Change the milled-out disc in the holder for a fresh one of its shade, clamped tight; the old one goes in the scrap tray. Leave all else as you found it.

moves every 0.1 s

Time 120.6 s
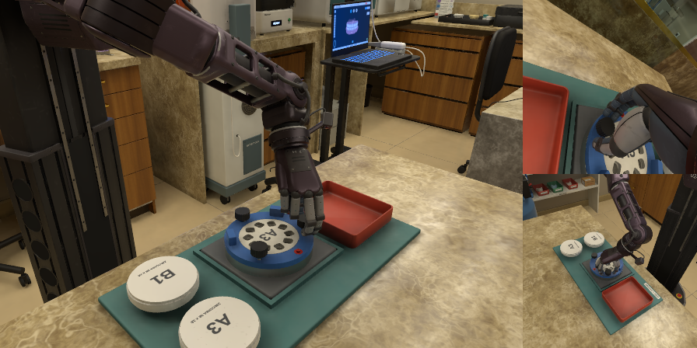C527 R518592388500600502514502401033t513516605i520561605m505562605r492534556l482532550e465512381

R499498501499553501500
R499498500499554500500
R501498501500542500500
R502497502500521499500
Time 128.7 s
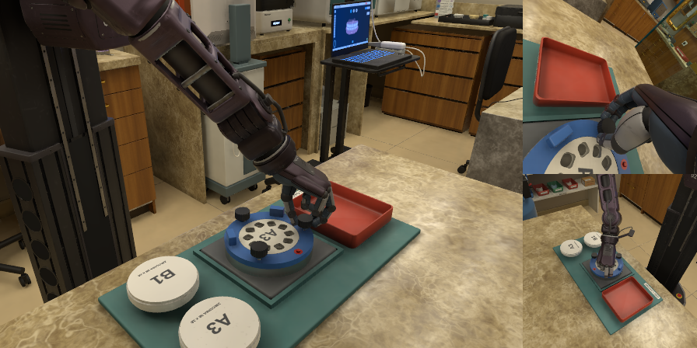C527 R518591388498600500599502510017t512524604i520553605m506555605r491535547l482535543e453498368

Rt502531485i497486495m499483492
Rt502534483i497484494m499482491
Rt503536481i497484494m499481491
Rt503535482
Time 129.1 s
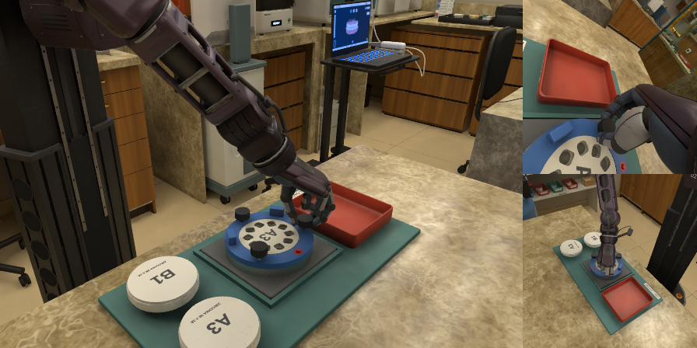C527 R518591389499600500599501514016t512525604i520552604m505555605r491536547l482535543e453498368

Rt502532484i498487495m499483492
Rt502529487i498488496m502484493
Rt500515495i499494498m502492497
Rt499500500i499500500m499500500
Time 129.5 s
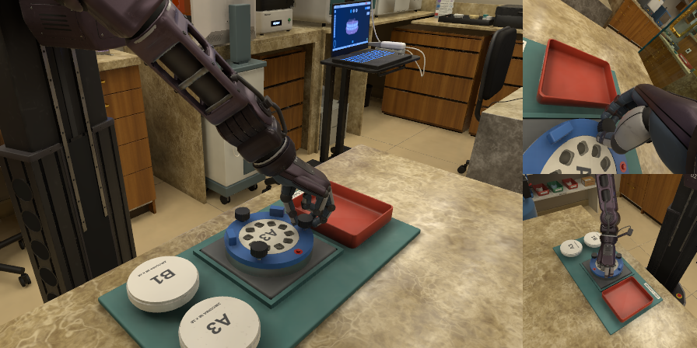C527 R518591388499600500599501514017t512525604i520553605m505555605r491536547l482535543e453498368

Rt500498500i500502500m499502500
Rt500497500i500504500m499504500
Rt500494500i500507500m500507500r500500501l500500501
Rt499494500i500508500m501505500r501498503l500499503
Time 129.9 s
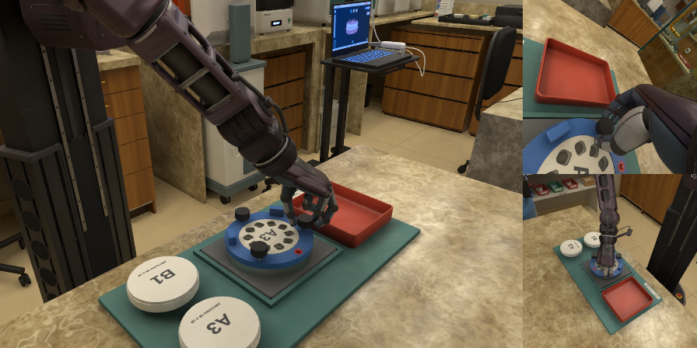C527 R518591388499600500599501513026t513520604i520557605m503559605r491536547l482535543e453498368

Ri500504500m502503500r500499505l500499502
Rt500499500r500499503l501498504
R500500502500512500500l500500503
R500500502500532500500r500500502e483530489
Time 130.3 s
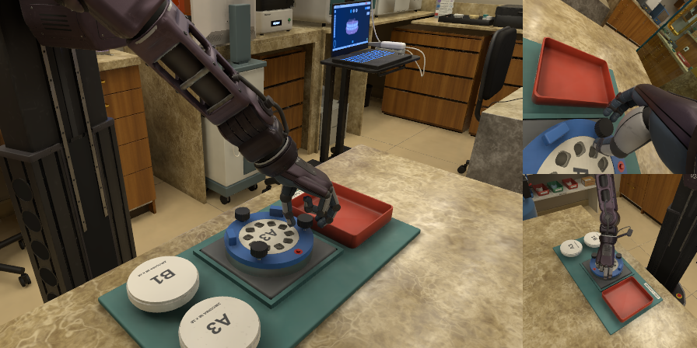C527 R518591388499600500600501507033t512516604i520561605m505562605r491534552l482533547e452499368

R499499500500548500500l500500501e484541492
R498498498500553500500l500500501
R499499500500553500500r500500502e515518514
R500500502499554500500l501500501e526510522
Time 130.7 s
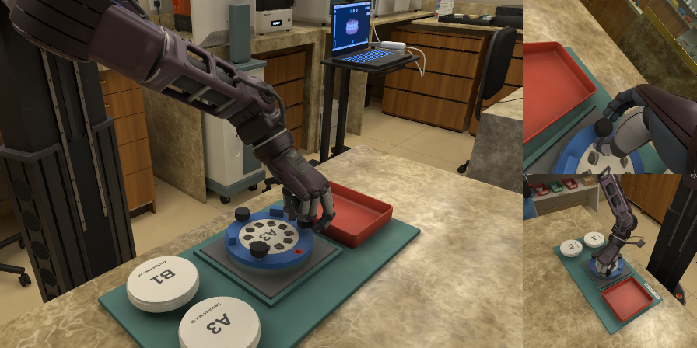C527 R518591387499600502580502440032t512517604i520561605m505562605r491534553l481534549e451512368

R500500502499554500500r500500502e534502529
R500500502499554500500e537492534
R500499501499553500500l500499501e538485539
R500498501499554500500e536487542
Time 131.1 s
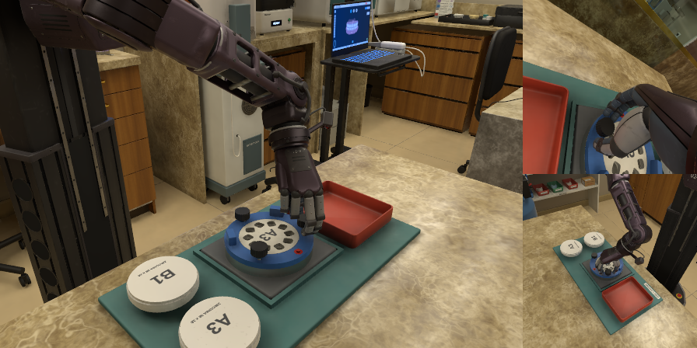C527 R518592388500600502515502401032t512517604i520561605m505562605r491534555l482533550e465510381

R500498501499554501500e532490545
R500498501499554501500
R502496501499542499500
R502497501499521499500
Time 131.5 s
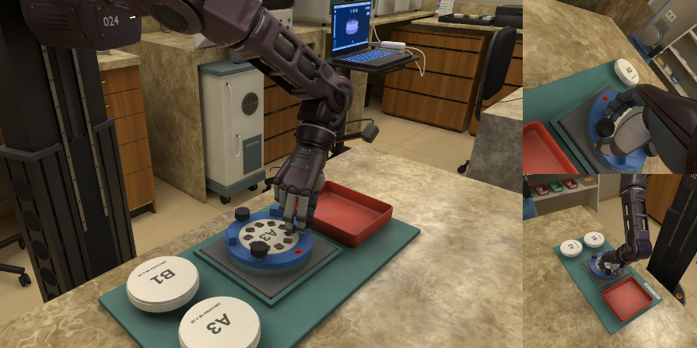C527 R518592388500600502445501416032t512517604i520561605m505562605r491534555l482532550e476509398

R501498501
hold
hold
Rt500505500i500495500m500495500
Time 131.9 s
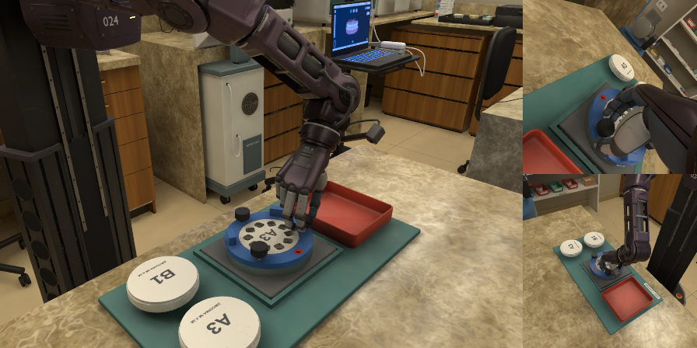C527 R518591388500600501441501419032t512517604i520561605m505562605r491534555l482532550e477509400

Ri500491500
R499499501t500505500i500496500m500495500
Rt500504500i500496500m500495500
Rt500504500
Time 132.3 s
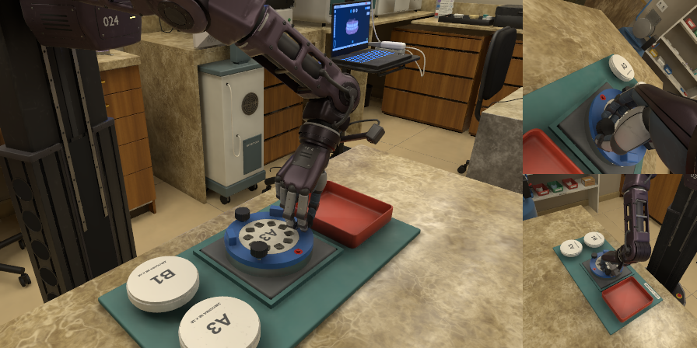C527 R518591388500600501442501419022t512522605i520555605m505556605r491534555l482532550e477508400

Rt501510497i499496499m500496498
Rt504530487i498486495m500487493r500500498l501501498
Rt507544473i497478490m499479488
R499499500500497500500t507543473i497478490r500500497
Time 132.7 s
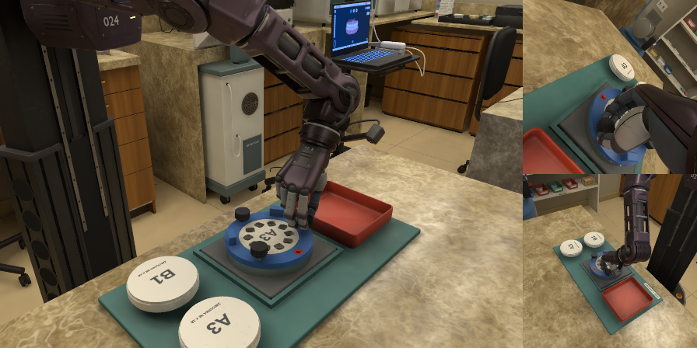C527 R518591388500600501442501419016t513525604i519554605m506554604r492534554l482533549e477509400

R499499499500479500500i497476489m498478488l500500498
R499499499500459500500t506540476i498478490m498479489r500500498e491480478
R499499499500449500500t505536480i497481492m498482491r500500498l500500498e484486467
R500498500500446500500t503531485i499484494m499486494r500500498l500500498
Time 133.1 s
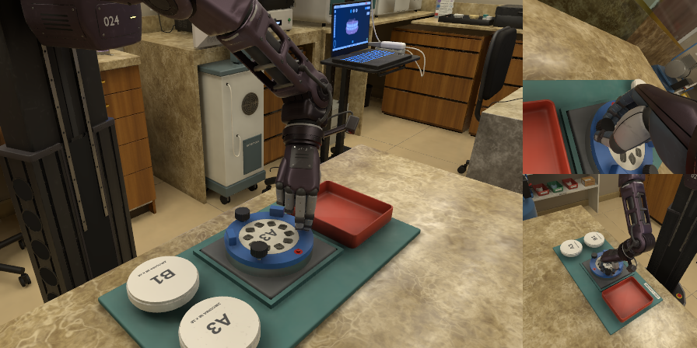C527 R518591388499600501495501400016t516524604i518553605m506552604r492534551l482533546e474503392

R499498500500445499500t499526489i502487496m500491496r500500498
R500498501500446499500t498522492i500490497m499492497r500500498l500501498
R500498501500447500500t497518494i499492498m500495498r500501498
R500498501500446500500t497514495i499494498m500496498r500501498l500501498
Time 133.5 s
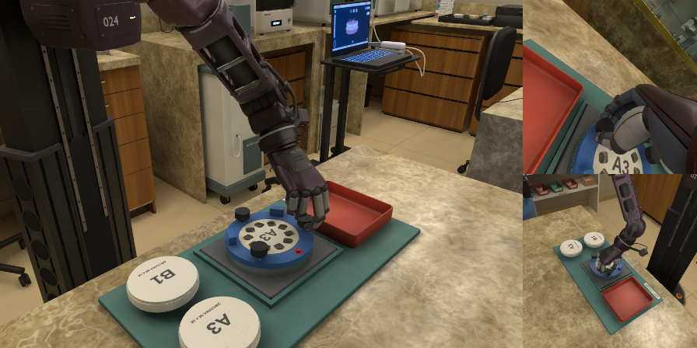C527 R518591388499600501567501425017t514524604i521553605m505553605r492534549l482534544e466497381

R500498500500446500500t498512496i499495498m500496498
R500498500500446500500t498514496i499494498m500495498r500501499l500501499
R499498500500447500500t499521493i498491497m500492497
R499498501500450500500t501531487i497486495m499487494
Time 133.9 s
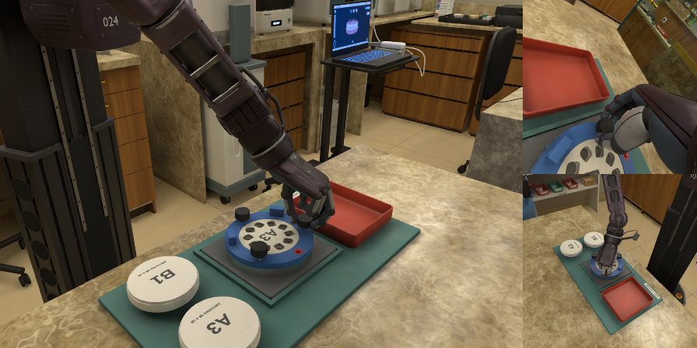C527 R518591388498600500600502492017t513524604i520554605m505554605r492535548l482535543e457495372

R500497500500467500500t503534484i497483494m499484493r500501499e480512483
R500497500500486499500
Rt503532485
Rt502528488i497485495m500486494
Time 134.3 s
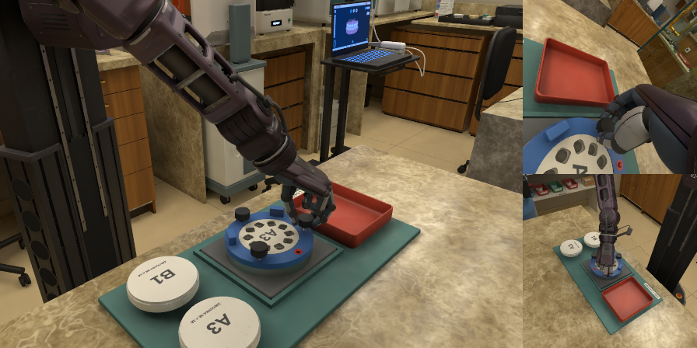C527 R518591387499600500599501513016t512525604i521553605m505554605r492536547l482535543e452499367

Rt502524491i497488496m500488495
Rt502519493i498490497m500490496
Rt502515496i498492498m500492497
Rt502512497i499494498m500494498
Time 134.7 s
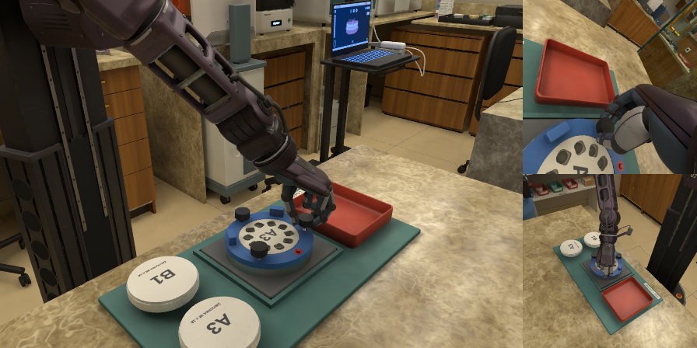C527 R518591388499600500599501513017t512524604i521553606m505554605r492536547l482535543e452499367

R500500500t501507499i499496499m500497499
R500501500t499501500i500499500m500499500
R500502501t499499500i500502500m500502500
Rt499497499i500504500m500505500
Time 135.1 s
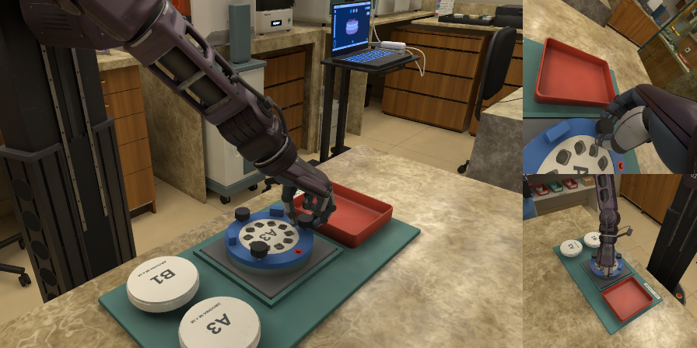C527 R518591388499600500599501513021t512522605i521555606m505555606r492536547l482535543e452499367

Rt499493499i500508500m500509500r500500501l500500501
Rt500494500i499508500m500506500r500499504l500498502
Rt501496500i499504499r500497504l501498505
Ri499502499m500501499r500498505l500499503
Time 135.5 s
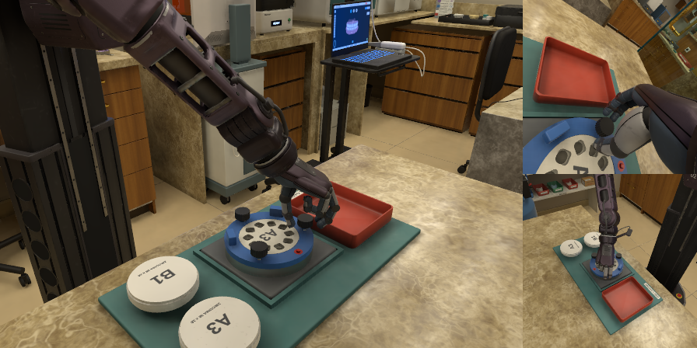C527 R518591388499600500599501513033t512516604i520562605m505562606r492534551l482533546e452499367

R499496501500504500500r500500503e494504496
R499492501500510500500r500500503l500500501e489509492
R498488501500518500500r500500503l501499503e485514490
R496485502500525500500e485513491
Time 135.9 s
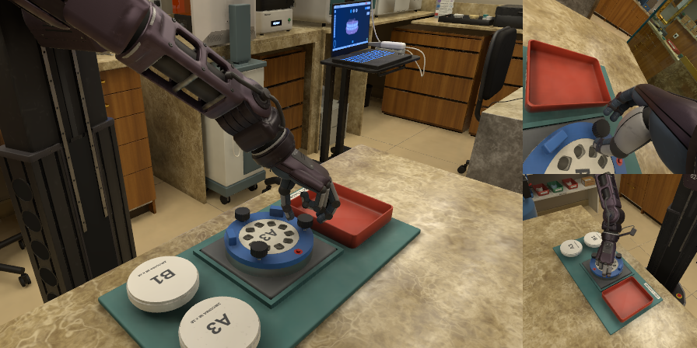C527 R518588388499600500600501494034t512516604i520563605m505563605r492534555l482533549e448502365

R491487503500530500500e489511494
R485492505500534500500e495510498
R481496506499535500500e500510501
R479497506499536500500e505508504
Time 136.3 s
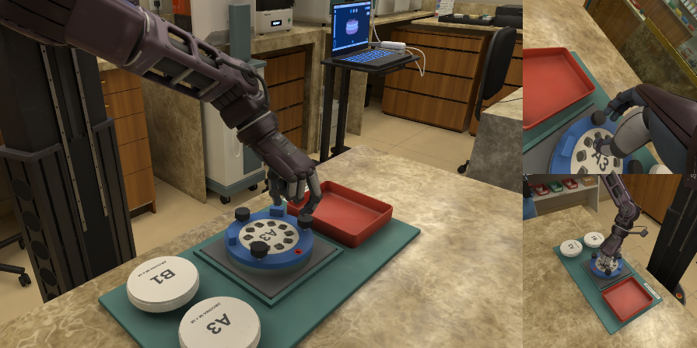C527 R511585389499600501585501448034t512516604i520563605m505563605r492534555l482533550e445507363

R479499507500536500500e510505507
R480499507500536500500e518495511
R481501507500536501500e524491516
R483501506500536501500e530479521
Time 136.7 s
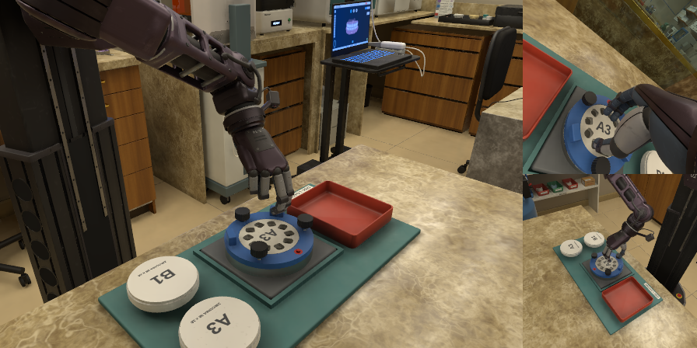C527 R503585392500600502548502412034t512516604i520563605m505563605r492534555l482533550e452506367

R484502505499536501500e534473527
R484501503499536501500
R485500504499535501500
R486501504500532501500e517487519
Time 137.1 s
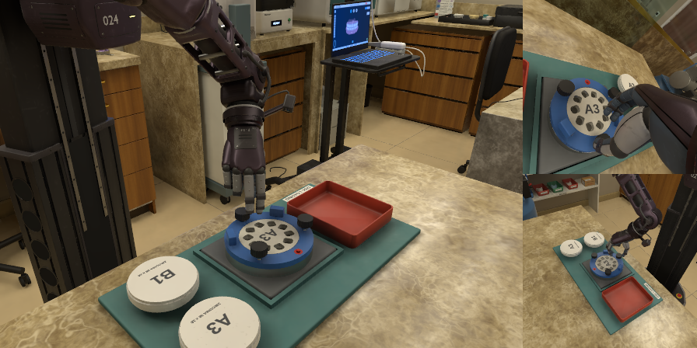C527 R497585393500600501499501400034t512516604i520563605m505563605r492534555l482533550e463498377

R488501503500527500500e514490517
R490501503500522500500e510492513
R492500503500517501500e508493511
R495499503500512501500e507493510
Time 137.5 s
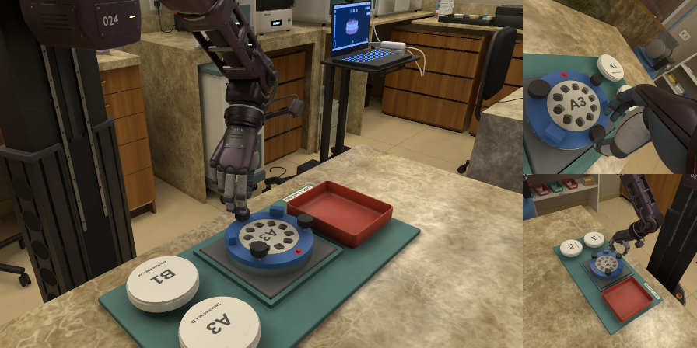C527 R493586394500600502469502405034t512516604i520563605m505563605r492534555l482533550e467494383

R497500502500507500500e505497507
hold
hold
hold
R500506502
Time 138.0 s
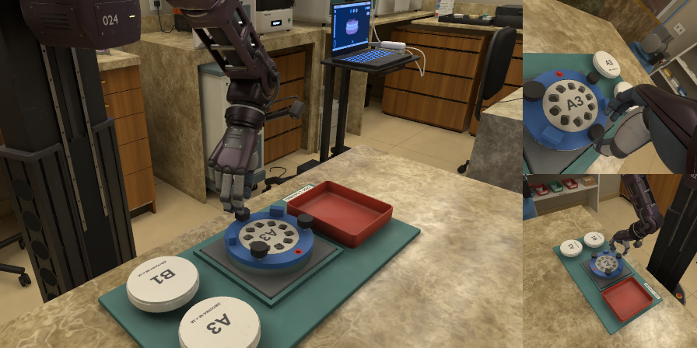C527 R493586394501600501466502406034t512516604i520563605m505563605r492534555l482533550e468493384

R500512503
R500514503
R500512502
R500507501
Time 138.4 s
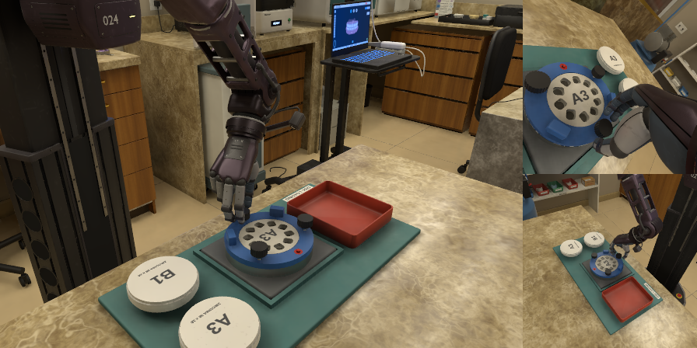C527 R493591394500600502466502406034t512516604i520563605m505563605r492534555l482533550e469497385

hold
hold
hold
R499499501t500511500i500489500m501489500
hold
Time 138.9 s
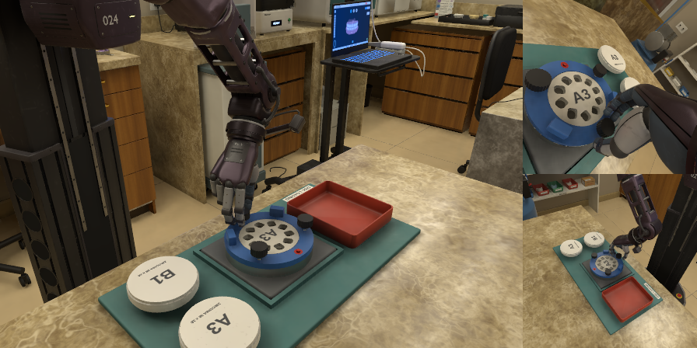C527 R493592394501600502466502406030t512518604i520561605m505561605r492534555l482533550e470498385

Rt500511500i500489500m500489500
Rt501509497i499499499m499498498
Rt504529487i498490496m499489494r500500498l500500498
Rt507544471i497480490m499480487
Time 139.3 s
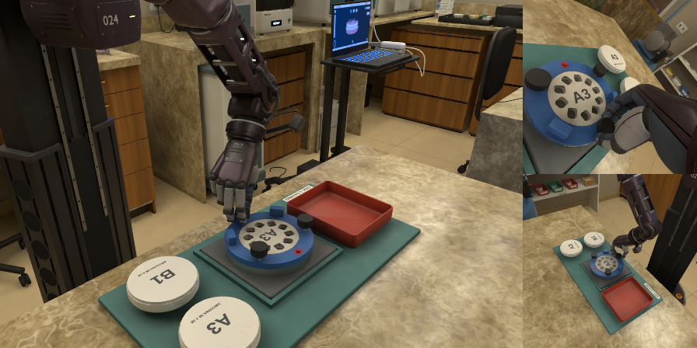C527 R493592395501600502466502406017t513524604i520554605m505555604r492534555l482533549e469498385

R499499500499488500500t508546468i497477489m499477487r500500497
R499499499499468500500t508546467i496474488m499475486l501500498e499490499
R499499499500453500500r500500498e491490488
R499499499500447500500t506545467r500500498l501501498e478504472
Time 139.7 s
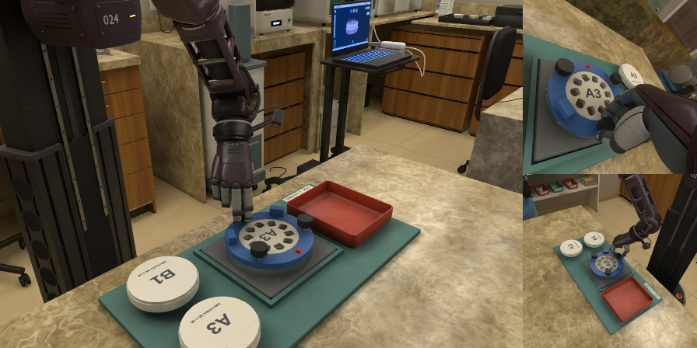C527 R493592395500600502513502401015t515526604i520554605m505553604r492534552l483533547e468496384

R500499499500446500500i496474487r500500498l500500498e465514459
R500499499500446500500
R500499500500446500500t505544469i496475488m499478487r500500498l500500498
R500499500500445500500t504544471i496476489m499479488r500500498
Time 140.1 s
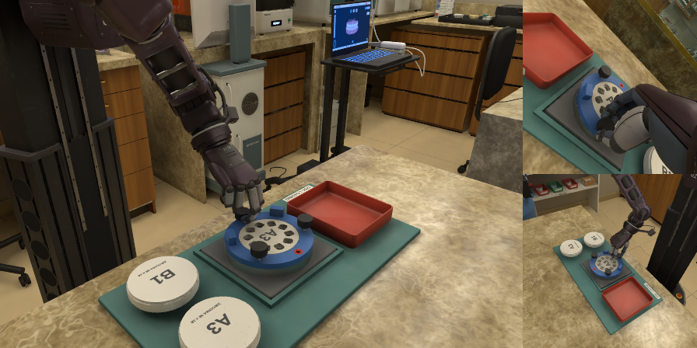C527 R493592395498600501579502439015t514525604i521553605m505553604r492534550l482533544e456497370

R500499500500446499500t504542473i496477490m499479489
R500499500500446499500t503541474i495479490m499480489r500501498l500501499
R500499500499445500500t503540476i494481491m499480490
R500500500499445500500t503538478m499481490e465510482
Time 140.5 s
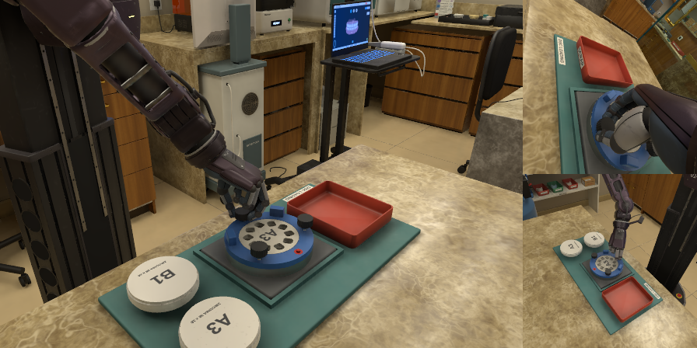C527 R493592395497600500599503512017t514525604i516555605m506554605r492534548l482534543e442496361

R500499500500458499500t503539477r499501499l500501500
R500499499501478498500t503542473i502475489m499478488
Rt503544469i502473487m499477486
Rt502545468i501472486m499476486r500501500
